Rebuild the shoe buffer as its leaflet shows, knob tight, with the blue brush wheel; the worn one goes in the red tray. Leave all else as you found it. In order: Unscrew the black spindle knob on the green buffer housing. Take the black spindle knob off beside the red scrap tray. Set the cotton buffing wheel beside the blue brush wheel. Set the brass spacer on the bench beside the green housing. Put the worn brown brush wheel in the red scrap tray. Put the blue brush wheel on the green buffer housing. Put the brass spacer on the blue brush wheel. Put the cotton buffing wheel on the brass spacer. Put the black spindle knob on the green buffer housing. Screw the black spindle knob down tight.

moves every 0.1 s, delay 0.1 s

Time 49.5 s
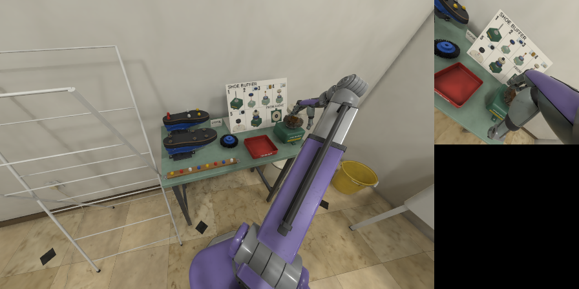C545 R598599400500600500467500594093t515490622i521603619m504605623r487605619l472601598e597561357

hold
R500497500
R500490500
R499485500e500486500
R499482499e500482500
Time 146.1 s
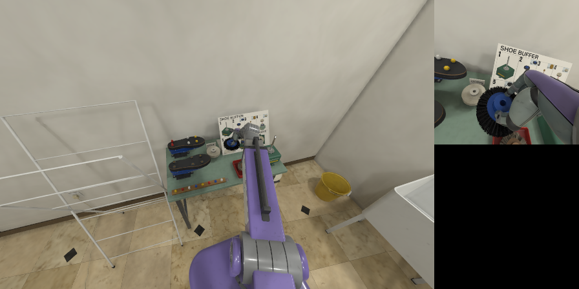C545 R529660424466594503510500600016t516519622i515566623m507533570r492529564l483531556e545615370

R558481510t502531490i505470490
R558486511500501500500t503534488i506467488
R559488511t504535486i505465486
R560489511
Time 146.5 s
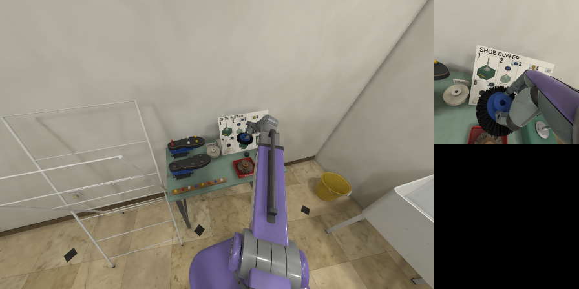C545 R551652429466594503510500600015t515519622i516567623m507533570r492529564l483531556e563609375

R559488511t504535487i506466487
R559489511t503533488
R559489511t503531489i506468489
R559489510t502529490i504470490
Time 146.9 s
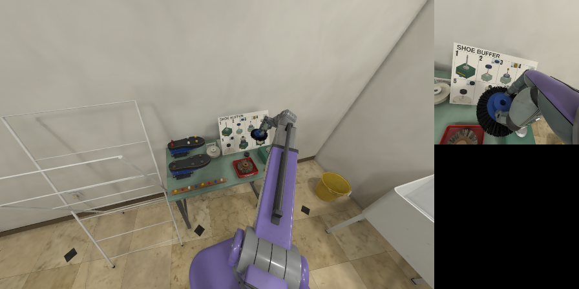C545 R574648433466594503510500599015t516520622i516567623m507533570r492529564l483531556e582605381

R553490509t502528491i505472491
R545491508t502526492i504473492
R535496506500501500500t504525493
R526503504t505524493i499474492
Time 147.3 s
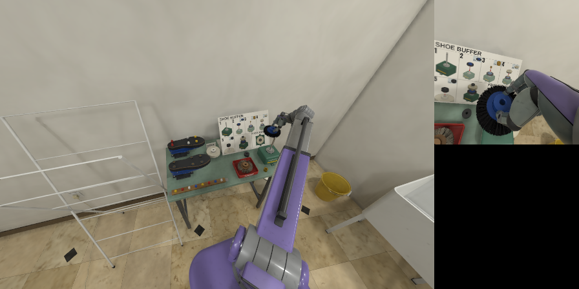C545 R594645437465594503510500599015t514520621i520567623m507533570r492529564l483531556e600602386

R515510502i500475492
R506513501t505523493i501476493
R501513500t504525493
R499512499t504530490i503471490
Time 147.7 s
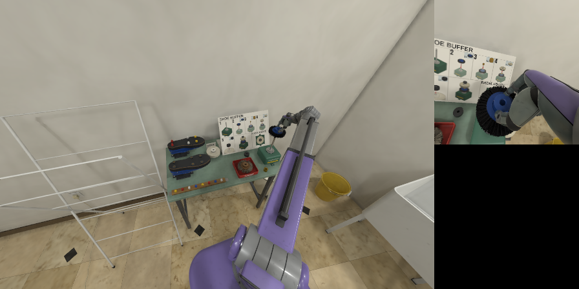C545 R602647439465594503511501599016t516519622i517567623m507533570r492529564l483531556e607605387

R499509499t503532489i504468489
Ri506469489
hold
hold
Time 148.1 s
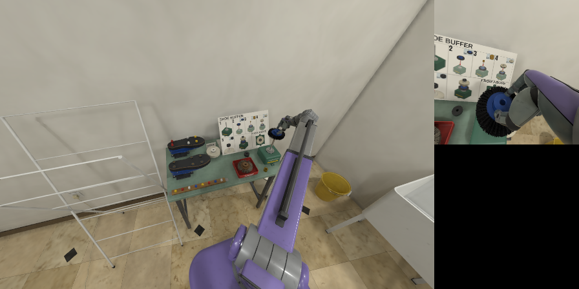C545 R602652439465594503511500599015t518519622i515566623m507533570r492529564l483531556e607608387

hold
R500499499
hold
R499499499t501532489i505470490
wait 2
